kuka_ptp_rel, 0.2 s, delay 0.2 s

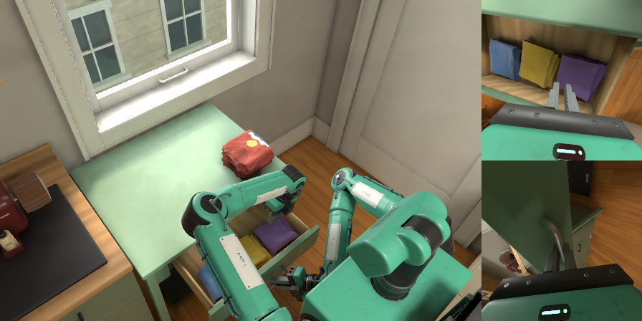R joints 60 21 -125 134 -21 -91 27, 345 9 672, 74 43 -52, -57 -1 -82, 10. L joints 99 -6 -111 87 -83 84 92, 493 -107 769, 5 25 -97, 2 -97 -25, 12. Torso joints 490. Base. Camera -13 468 1912, 52 -43 -74, -64 -77 1

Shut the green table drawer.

R: PTP_REL {A1 0.08, A2 0.05, A3 0.07, A4 -0.05, A5 0.10, A6 0.14, A7 0.00}
R: GRIP(0.2)
L: PTP_REL {A1 1.68, A2 2.64, A3 1.58, A4 2.84, A5 0.69, A6 0.08, A7 -0.11}
L: GRIP(20.1)
